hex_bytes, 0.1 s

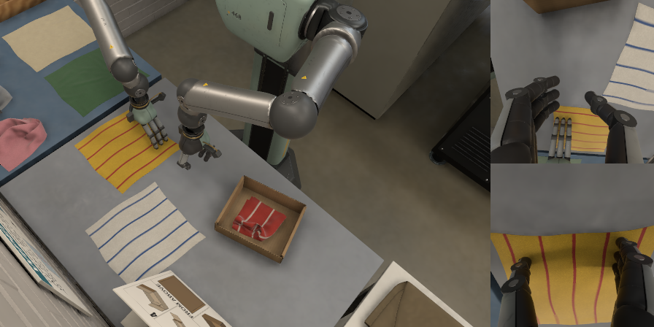R -253 1185 816, 0 100 -1, 75 -1 -66, 126, tips 0 -76 145, 23 74 147, 0 74 146, -23 74 147. L -69 1076 637, 0 100 0, -64 -1 -77, 40, tips 0 29 145, 23 -28 147, 0 -28 147, -23 -28 147. Base. Camera 1202, 7 86 50, 100 -8 0

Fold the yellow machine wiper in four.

7FD8007B5800800800000800800800800800800800800800800800800800800800800800800AEF800800800800800800800800800800800800800800800
